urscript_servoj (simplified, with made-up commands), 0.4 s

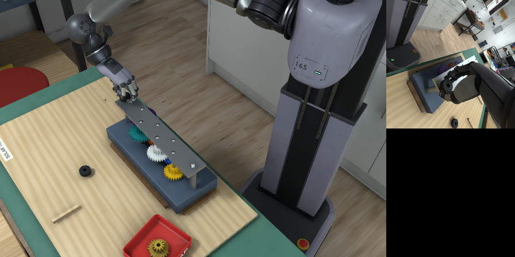R joints 141 75 27 81 -40 -85 -102, 411 -370 1010, 0 -2 -100, -9 100 -2, 24, tips 11 21 104, 20 57 106, 5 58 105, -9 34 52. Torso joints 815. Base. Camera 928 239 1730, -54 -40 -74, -60 80 1
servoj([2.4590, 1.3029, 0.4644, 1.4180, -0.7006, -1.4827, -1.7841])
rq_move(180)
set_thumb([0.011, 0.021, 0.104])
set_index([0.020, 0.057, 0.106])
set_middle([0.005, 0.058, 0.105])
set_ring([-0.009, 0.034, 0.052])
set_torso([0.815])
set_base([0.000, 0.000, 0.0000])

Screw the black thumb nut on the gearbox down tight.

servoj([2.5821, 1.8667, 0.7529, 1.8650, -1.4325, -1.2580, -0.5715])
rq_move(229)
set_thumb([0.014, 0.033, 0.101])
set_index([0.019, 0.049, 0.103])
set_middle([0.004, 0.050, 0.103])
set_ring([-0.009, 0.035, 0.049])
set_base([0.000, 0.000, -0.0003])
